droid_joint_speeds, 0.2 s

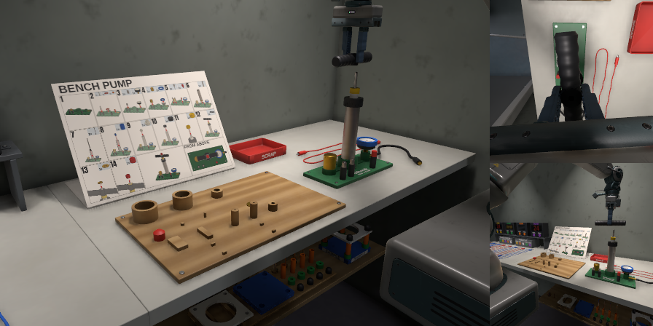R joints 0 36 -35 76 20 74 45, 597 -214 306, 0 0 -100, 99 16 0, 27. Torso joints 542. Base. Camera -61 591 386, 77 -54 -34, -58 -81 0

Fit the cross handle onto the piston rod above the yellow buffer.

[0.13, 0.15, -0.02, -0.10, 0.10, -0.01, 0.13, 0.80, 0.000, 0.000, 0.000, 0.00]
